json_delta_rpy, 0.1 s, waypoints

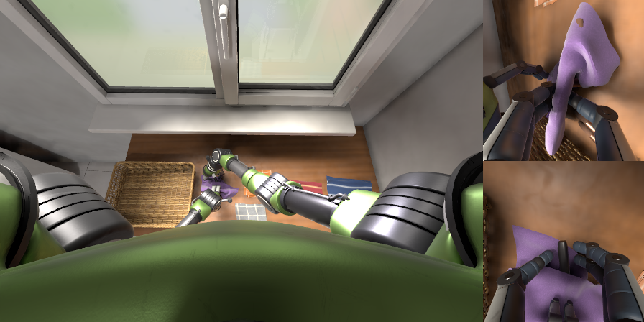R 375 152 23, -2 0 -100, 41 -91 0, 29, tips 0 -24 146, 12 22 147, -12 23 147. L 295 130 47, 64 0 -77, -77 0 -64, 0, tips 0 5 142, 12 -5 145, -12 -6 145. Base. Head 0 69. Camera 88 2 1016, 36 0 -93, 0 -100 0

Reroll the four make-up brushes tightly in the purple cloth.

{"right": {"position": {"x": -0.4, "y": -0.4, "z": -1.6}, "rotation": {"roll": 0.1, "pitch": 0.2, "yaw": 0.7}, "grip": 0.24, "thumb": {"thumb_x": 0.0, "thumb_y": -0.3, "thumb_z": 0.1}, "index": {"index_x": 0.0, "index_y": 0.9, "index_z": 0.6}, "middle": {"middle_x": 0.0, "middle_y": 0.6, "middle_z": 0.6}}, "left": {"position": {"x": 0.7, "y": 0.1, "z": -0.2}, "rotation": {"roll": 0.0, "pitch": 0.6, "yaw": 0.0}, "thumb": {"thumb_x": 0.0, "thumb_y": -17.2, "thumb_z": -10.1}, "index": {"index_x": 0.0, "index_y": 15.7, "index_z": -8.3}, "middle": {"middle_x": 0.0, "middle_y": 16.6, "middle_z": -8.1}}, "base": {"forward": 0.1, "left": -0.1, "turn_left": 0.0}, "head": {"pan": -0.5, "tilt": -0.2}}
